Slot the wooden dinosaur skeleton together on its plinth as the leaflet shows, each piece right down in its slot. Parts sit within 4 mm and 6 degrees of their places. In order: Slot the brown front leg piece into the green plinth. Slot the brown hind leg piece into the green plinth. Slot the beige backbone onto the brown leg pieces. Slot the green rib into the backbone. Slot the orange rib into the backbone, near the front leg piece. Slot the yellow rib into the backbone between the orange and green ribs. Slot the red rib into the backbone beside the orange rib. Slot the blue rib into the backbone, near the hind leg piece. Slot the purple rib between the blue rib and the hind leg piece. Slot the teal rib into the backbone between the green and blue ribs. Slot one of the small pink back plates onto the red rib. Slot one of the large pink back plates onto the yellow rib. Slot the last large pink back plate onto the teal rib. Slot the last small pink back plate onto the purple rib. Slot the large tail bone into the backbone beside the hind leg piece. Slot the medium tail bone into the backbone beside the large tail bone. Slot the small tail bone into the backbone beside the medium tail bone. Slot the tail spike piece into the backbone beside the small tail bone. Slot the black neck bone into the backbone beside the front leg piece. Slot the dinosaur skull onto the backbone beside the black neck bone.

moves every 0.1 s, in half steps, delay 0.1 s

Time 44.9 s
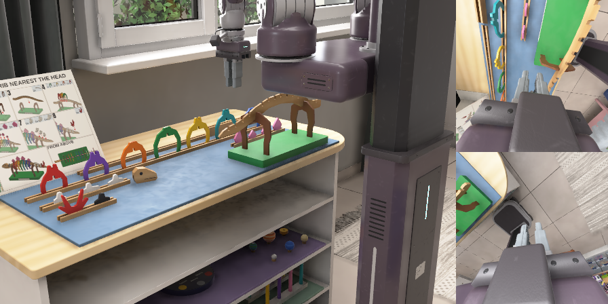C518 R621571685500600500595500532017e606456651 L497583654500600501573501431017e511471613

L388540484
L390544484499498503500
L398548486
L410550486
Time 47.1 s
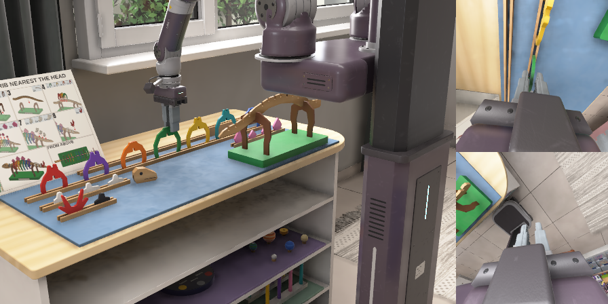C518 R621571685500600500595500532017e606456651 L454614649500600500573500432017e482503615

hold
L501498497502500499500
hold
hold
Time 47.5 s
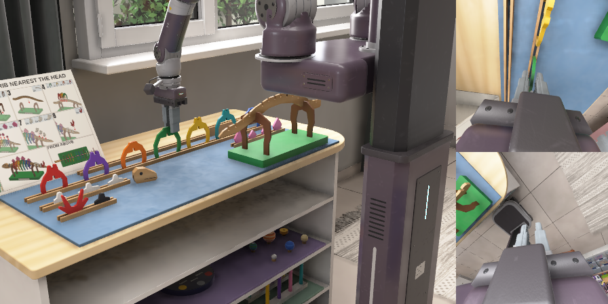C518 R621571685500600500595500532017e606456651 L454614649500600501573501432017e482503615

L501498497500500500484
hold
hold
hold
hold
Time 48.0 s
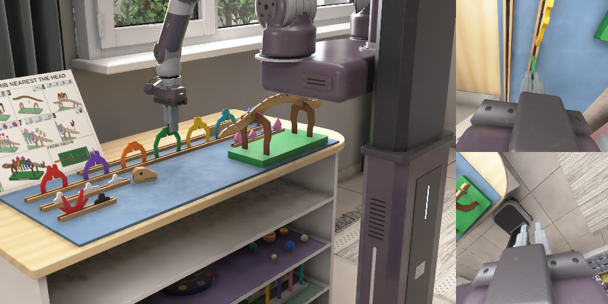C518 R621571685500600500595500532017e606456651 L454614649500600501573500432005e482503615

hold
L501478497
L506456499500496500500
L525436503500486500500
L549424508500474500500
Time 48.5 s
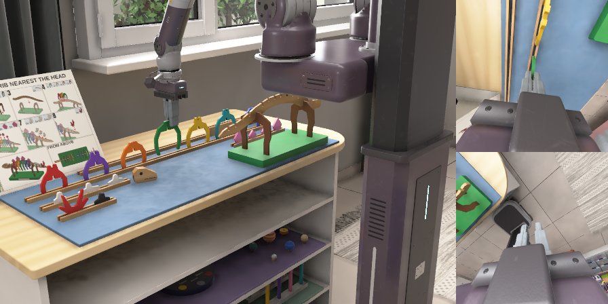C518 R621571685500600500595500532017e606456651 L455608649500600501575501434005e483499614

L568418513497462499500
L581418514497452499500
L588422515499448498500
Re499500498 L594428516499446498500e560434499
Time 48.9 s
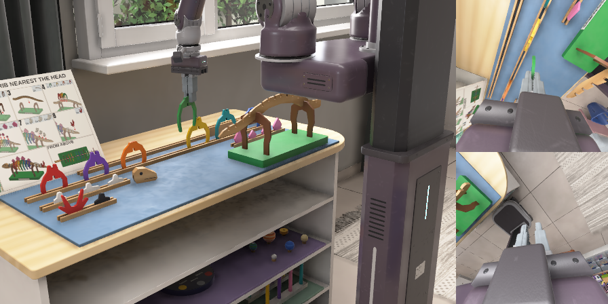C518 R621571685500600500595500532017e606456651 L471590653498600501592502460005e493483613

L596432517499444498500
L599436518499442498500
L604444517500440496500
L606448518501440497500
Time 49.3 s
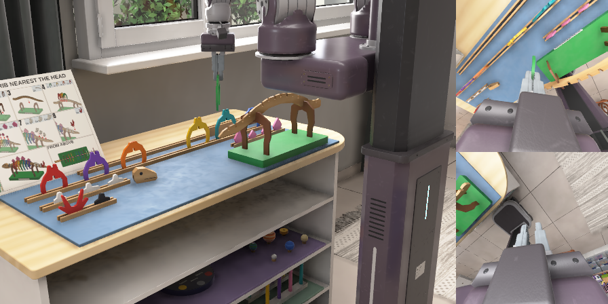C518 R621571685500600500595500532017e606456651 L492576657498600501600502503005e508469612

L609456519499438498500
L612466519499436498500
L607488520501438497500
L598510516501442497500
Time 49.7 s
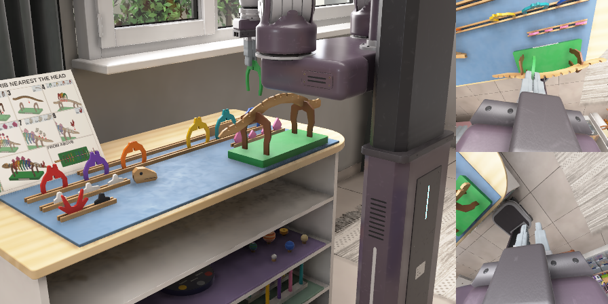C518 R622571685500600500595500532017e605456651 L516568661499600500588501548005e522464611

L575538513501456497500
L552560509501470497500
L527564502501484497500
L510558501502494499500
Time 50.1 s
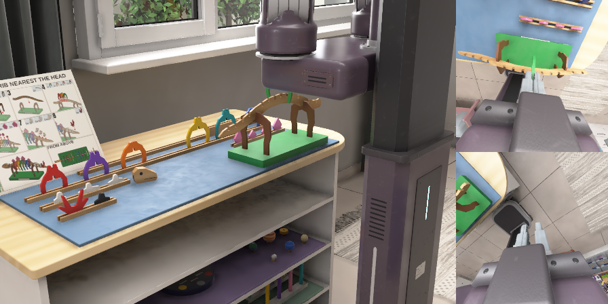C518 R622571685500600500595500532017e605456651 L531577664500600499570501572005e530469616

L502542499
L501524497
L501510497
hold
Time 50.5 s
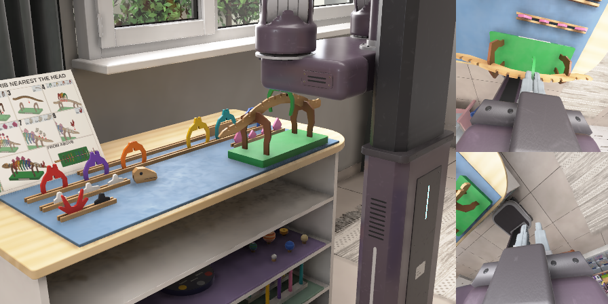C518 R621571685500600500595500532017e605456651 L531585664500600500569500572005e531475620

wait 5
L499500498
L499504498501498502500
L498506497
L498508497503500501500
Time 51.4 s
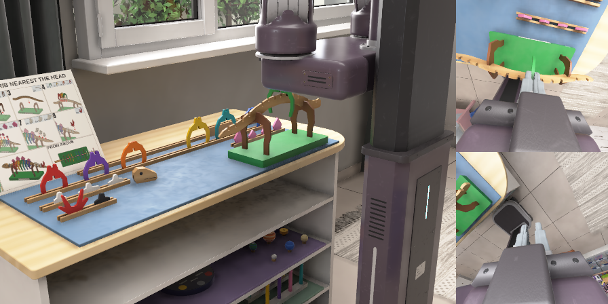C518 R621571685500600500595500532017e605456651 L531586664500600500568500573005e531475620

L499508498
L499508498
L499508498
L499508498
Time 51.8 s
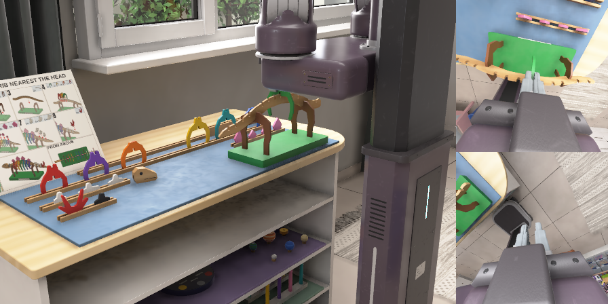C518 R621571685500600500595500532017e605456651 L531588664499600501568500573005e531476621

L500508500
L500508500
L501510497
L501510497
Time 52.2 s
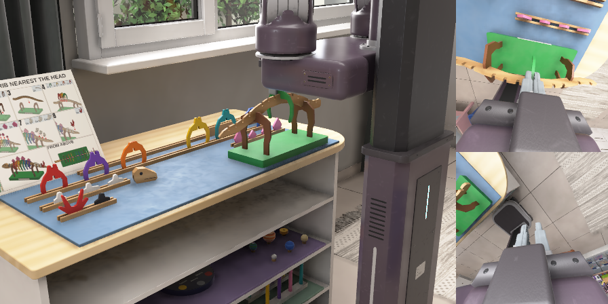C518 R621571685500600500595500532017e605456651 L531591665499600501568500573005e531478622

L499506498
hold
hold
L499498498
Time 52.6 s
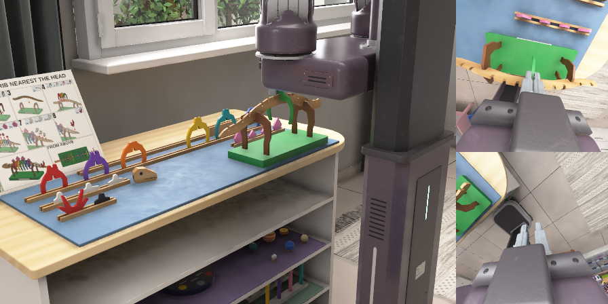C518 R622571685500600500595500532017e605456651 L531592665500600501568499573005e531479623

hold
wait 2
L499500498500500500515
L501500497500500500511
L500502496
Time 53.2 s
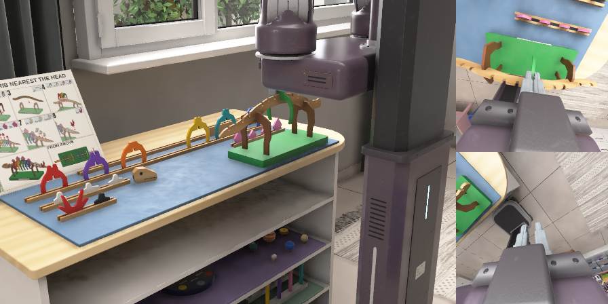C518 R622571685500600500595500532017e605456651 L531592665499600501568499573007e531479623

hold
hold
hold
hold
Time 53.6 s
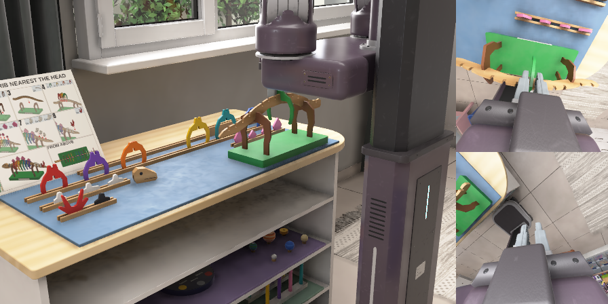C518 R621571685500600500595500532017e605456651 L531592664499600501568500573016e531479623

L499482498
L498460497500498500500
L483448491500492500500
L464448482500484500500
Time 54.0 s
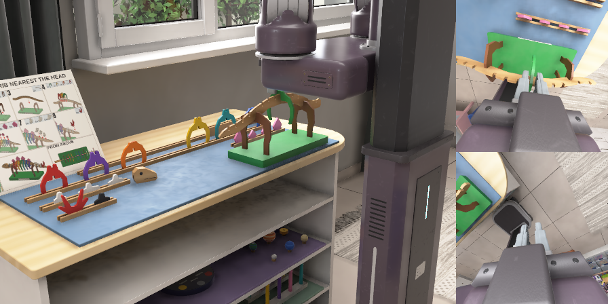C518 R621571685500600500595500532017e605456651 L531588664499600501568499573016e531476621

L433460470500472500500
L405476459500460500500
L391492451497454499500
L388504449497452499500
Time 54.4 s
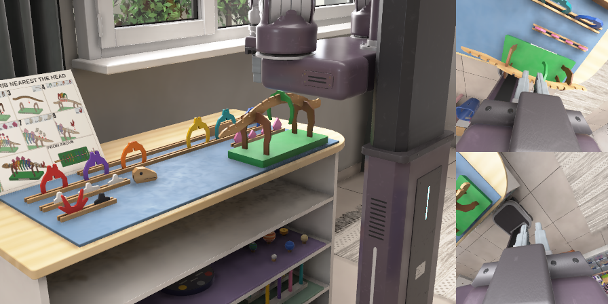C518 R622571685500600500595500532017e605456651 L517580658499600502552499586016e523468614

L386512447498450501500
L388516449499450503500
L389520450499452503500
L388526449498452501500
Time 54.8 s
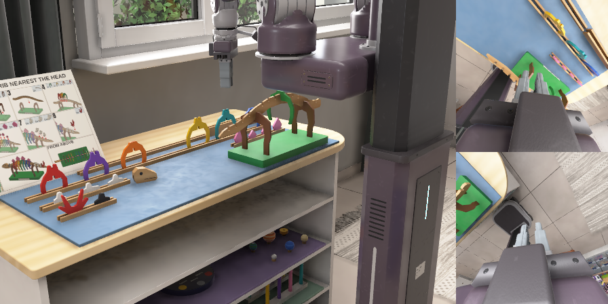C518 R621571685500600500595500532017e606456651 L492582648500600501517499599016e508468610

L388530449500452500500
L389532450501452502500
L390534449499454503500
L390536449499454503500
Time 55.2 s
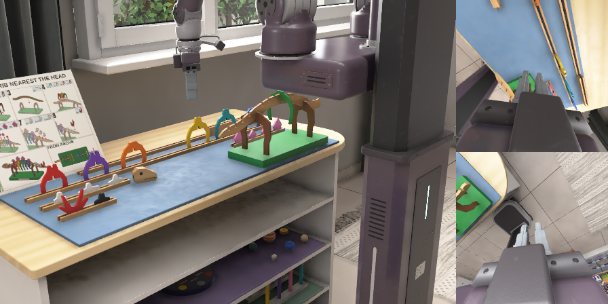C518 R621571685500600500595500532017e606456651 L468588637501600501480499598016e492474605

L393540450499454503500
L394544452499454503500
L401548455499458503500
L410550458501462502500
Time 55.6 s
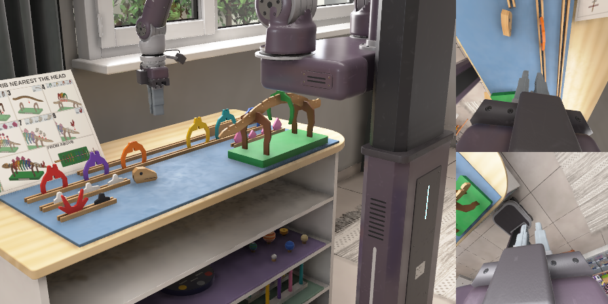C518 R621571685500600500595500532017e606456651 L444597627500600500448500585016e476484600

L428548469501468502500
L448544475499476503500
L469534484499486503500
L486524492
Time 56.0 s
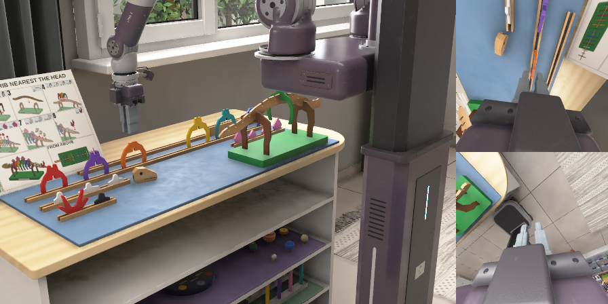C518 R621571685500600500595500532017e606456651 L428607620501600500429500570016e466498595

L496514498501498502500
hold
hold
hold
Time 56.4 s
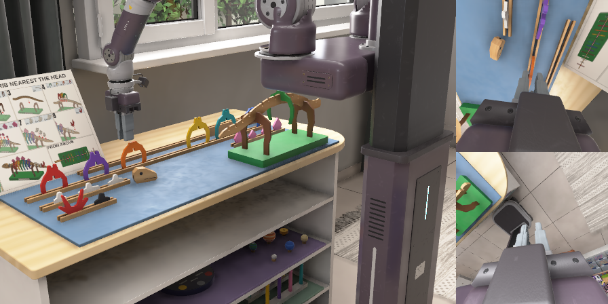C518 R621571685500600500595500532017e606456651 L426611619500600501427500568016e465501595

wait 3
L501510497498500501500
L501524497
L501528497
L501526497
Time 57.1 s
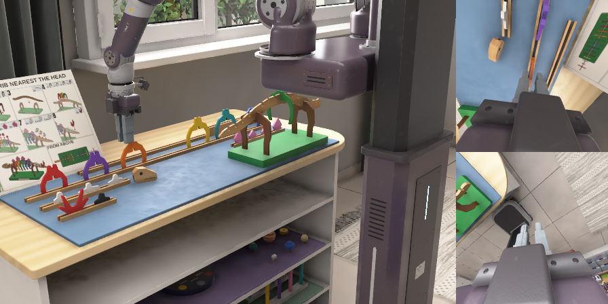C518 R621571685500600500595500532017e606456651 L426614619500600500427500568016e464504595

L502518499
L502510499
hold
hold
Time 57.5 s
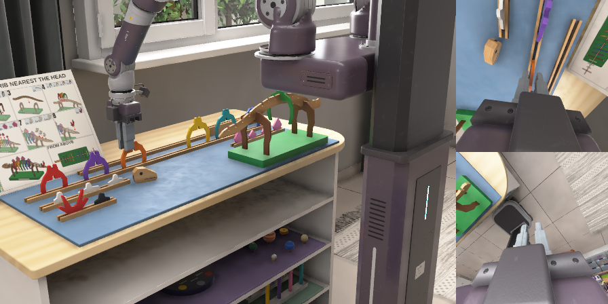C518 R621571685500600500595500532017e606456651 L426618619500600500427500568016e464507596

hold
L499500498501500502484
hold
L502498499
hold
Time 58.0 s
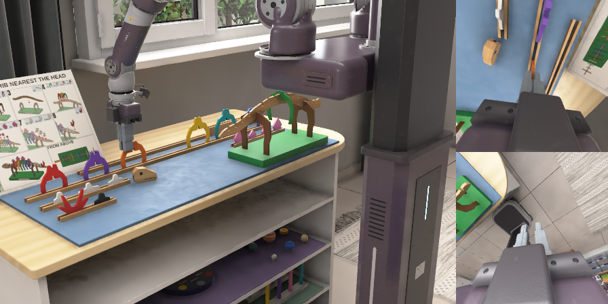C518 R621571685500600500595500532017e606456651 L426618619499600500427499568006e464508596

hold
hold
L503476498
L508454502500502500500
L528434511499510498500
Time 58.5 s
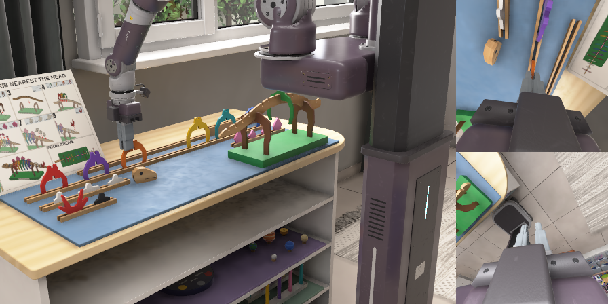C518 R621571685500600500595500532017e606456651 L426616619499600500427499568005e464506596

L551422523499520498500
L572420534499528498500
L585428540499534498500
L591434543499536498500
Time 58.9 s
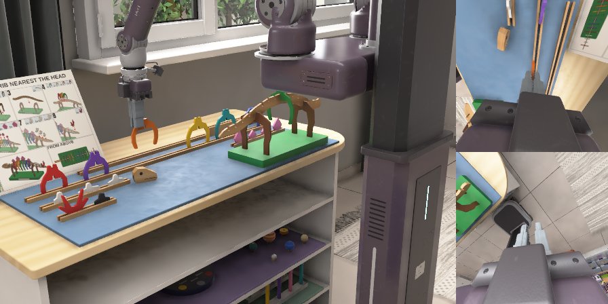C518 R621571685500600500595500532017e606456651 L436601624499600500437499578005e472490598

L596440543499536498500
L598444546501538497500
L600448547501540497500
L602450546501540497500
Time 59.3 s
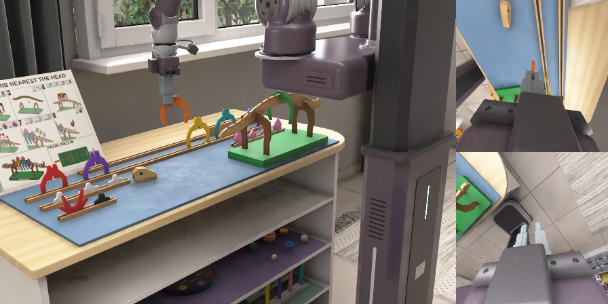C518 R621571685500600500595500532017e605456651 L457588634498600500461499592005e487476603

L603454548500540496500
L603458548498540497500
L603462548499540498500
L604464549501542497500
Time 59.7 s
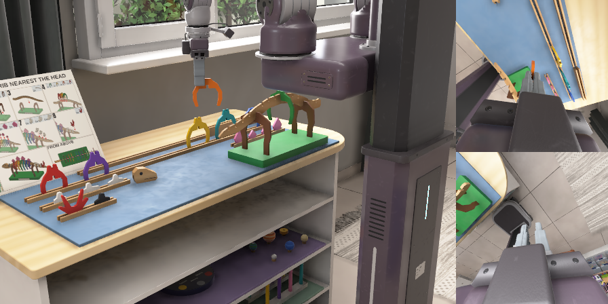C518 R621571685500600500595500532017e605456651 L479578645499600500490500600005e502467606

L605468551501542497500
L607474550501542497500
L607478550501542497500
L608484552501544497500
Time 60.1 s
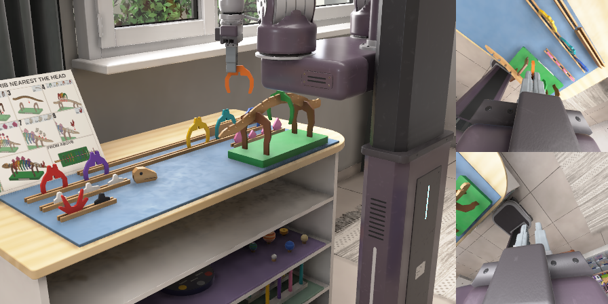C518 R621571685500600500595500532017e605456651 L502571656499600500522500598005e516464609

L608492552501544497500
L608506552501542497500
L604522549501540497500
L587542541501534497500
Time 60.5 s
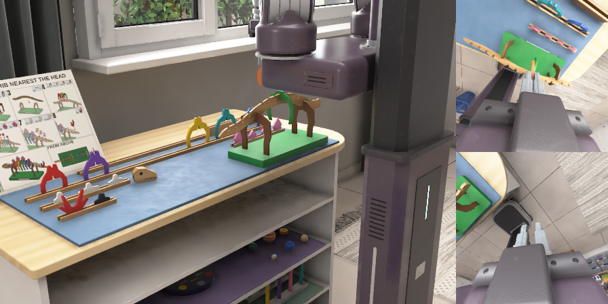C518 R622571685500600500595500532017e605456651 L526570667499600499552501586005e528468615

L564560529502526499500
L537564515503516498500
L515558505
L504544500502502499500
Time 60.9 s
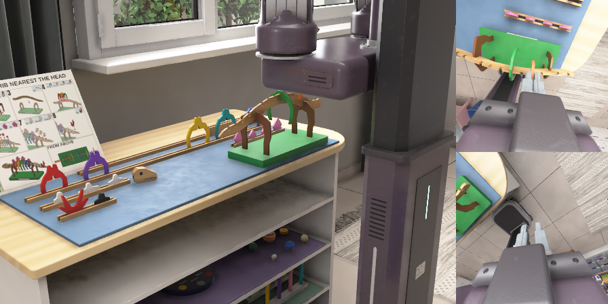C518 R622571685500600500595500532017e605456651 L541581675499600499568501574005e536478623

L502526499
L499510498
hold
hold
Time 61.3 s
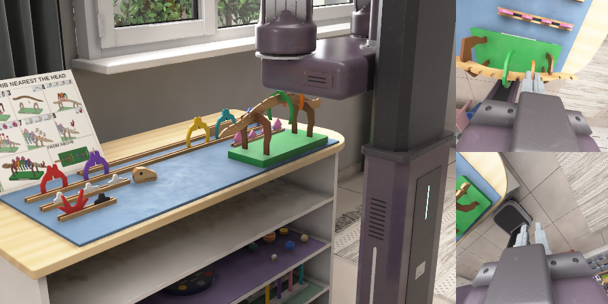C518 R621571685500600500595500532017e605456651 L541588675500600500568500573005e536483625

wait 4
L499500498
L499504498502500499500
L499506498
L499506498
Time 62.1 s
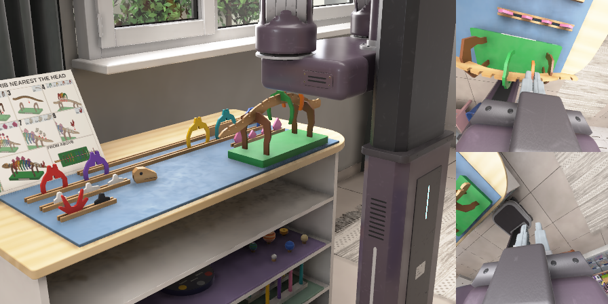C518 R622571685500600500595500532017e605456651 L541588675500600500568500573005e536483625

L499508498
L499510498
L499508498
L501508497
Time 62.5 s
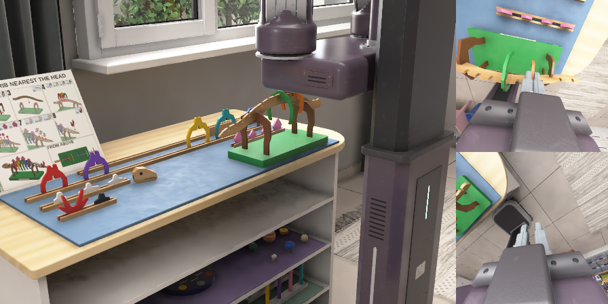C518 R622571685500600500595500532017e605456651 L541591675500600501568499573005e536485626

L501508497
L499508498
L499508498
L499510498
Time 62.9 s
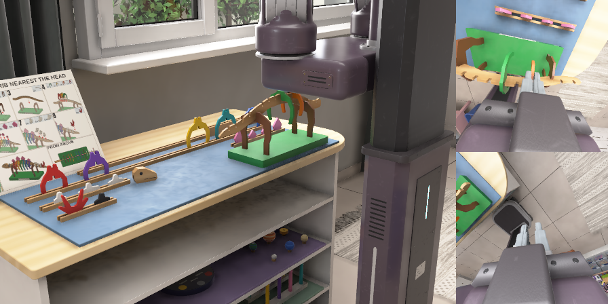C518 R622571685500600500595500532017e605456651 L541593675500600501568499573005e536486626

L499506498
L499498498
hold
hold
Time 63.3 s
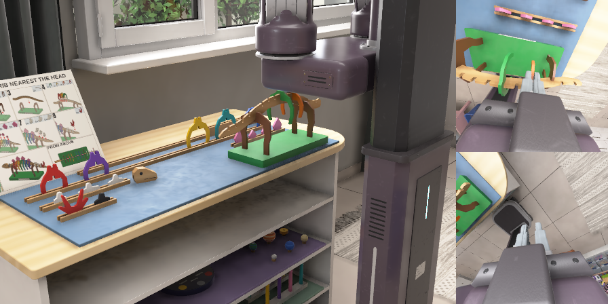C518 R622571685500600500595500532017e605456651 L541594675500600501568499573005e536487627

hold
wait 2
L501498497500500500514
L501498497500500500511
hold
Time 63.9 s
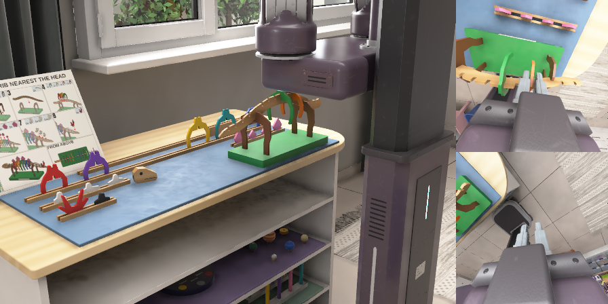C518 R621571685500600500595500532017e605456651 L541594675500600501568499573019e536487627

hold
hold
L499486498
L499466498
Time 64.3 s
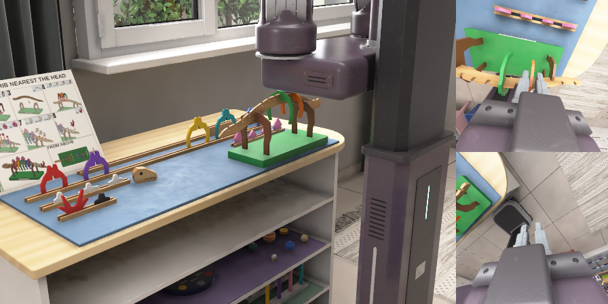C518 R621571685500600500595500532017e605456651 L541594675500600500568499573016e536487627

L489454497500508500500
L472454496500520500500
L446466495500536500500
L419482493500554500500
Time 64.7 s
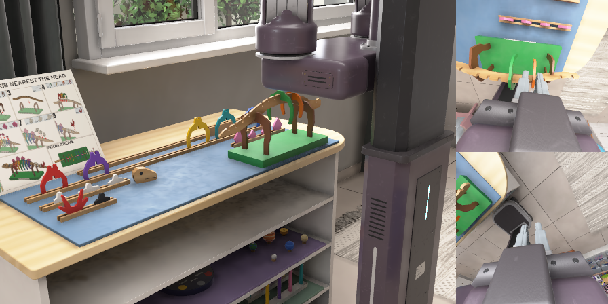C518 R622571685500600500595500532017e605456651 L537584675500600501576499565016e534481624

L403496493500568500500
L394508494498574501500
L391518493499574503500
L391524493501574502500
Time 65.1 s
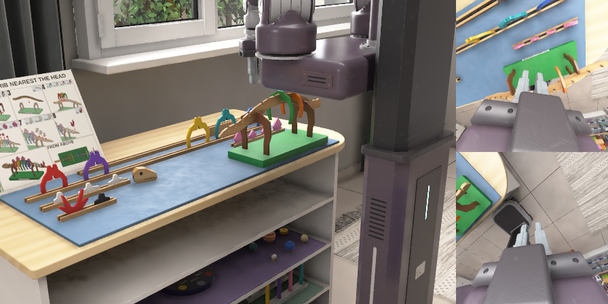C518 R621571685500600500595500532017e605456651 L515585674501600500598499519016e523480623

L391532493501576502500
L391540493501576502500
L398544493501570502500
L410548493501562502500
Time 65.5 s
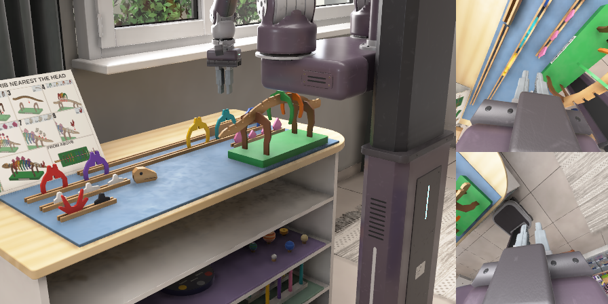C518 R621571685500600500595500532017e605456651 L491592673501600500593499462016e508487624

L429550494501550502500
L449548496502536503500
L468538498502520503500
L487526498501508502500
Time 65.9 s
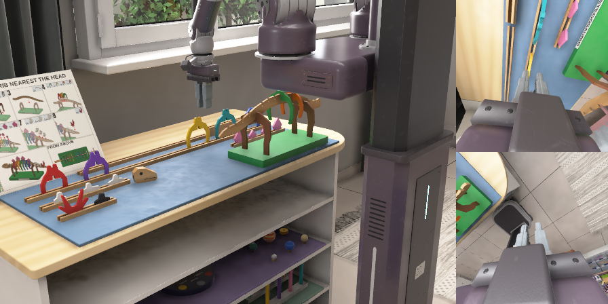C518 R621571685500600500595500532017e606456651 L477603672500600500575500433016e499499625

L496514498
L498504497503500501500
hold
hold
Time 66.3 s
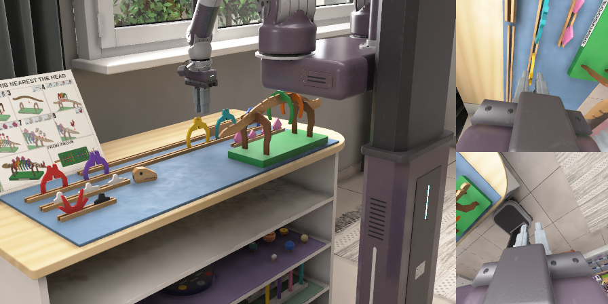C518 R621571685500600500595500532017e606456651 L475606672500600501573500432016e497502625

hold
hold
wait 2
L502516499
L502532499
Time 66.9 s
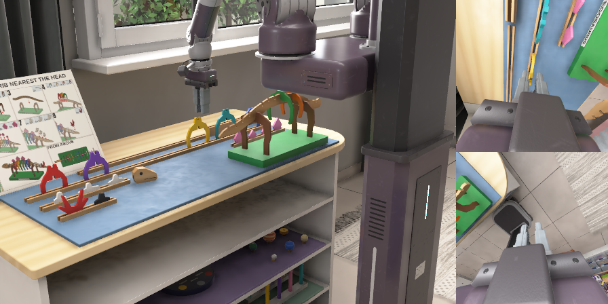C518 R621571685500600500595500532017e606456651 L475606672500600501573501432016e497502625

L499534498500502500500
L499530498
L501522497
L501512497
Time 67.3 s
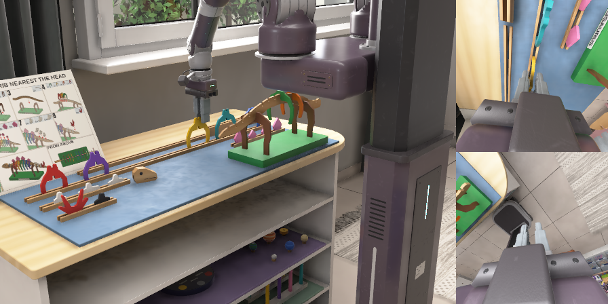C518 R621571685500600500595500532017e605456651 L475614672500600500573500431016e497509626

L501506497
hold
hold
hold
L501498497500500500484
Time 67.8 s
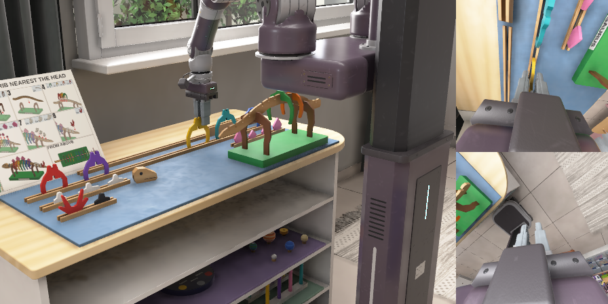C518 R621571685500600500595500532017e606456651 L475615672500600501573500431016e497510626

hold
hold
hold
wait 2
L501476497501498502500
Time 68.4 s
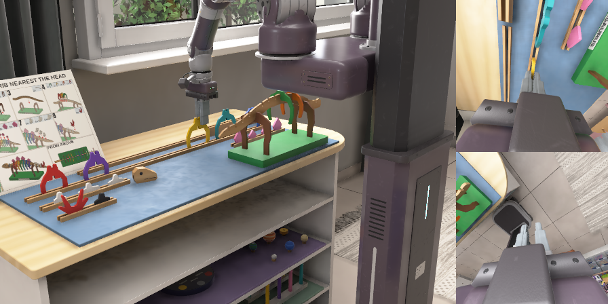C518 R621571685500600500595500532017e606456651 L476615672500600500573500431005e497510626

L507450496501494502500
L526424496500482500500
L546406496499466498500
L565398496499452498500
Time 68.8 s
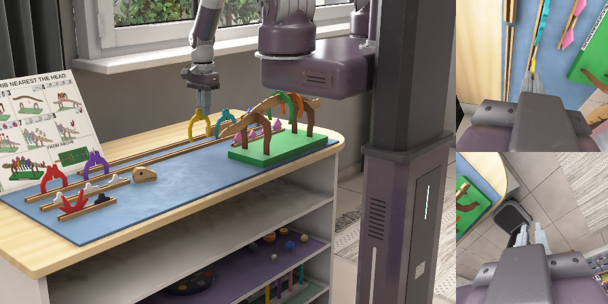C518 R621571685500600500595500532017e606456651 L478605672499600501577502437005e499501625

L576398494497444499500
L583402495497440499500
L587408494499434498500
L595414492498430497500
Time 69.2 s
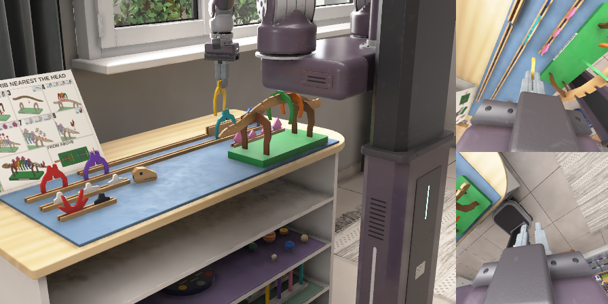C518 R622571685500600500595500532017e606456651 L494584672498600501596502472005e510481621

L601420493498426497500
L604434494497424499500
L604454494497424499500
L595484492499430498500
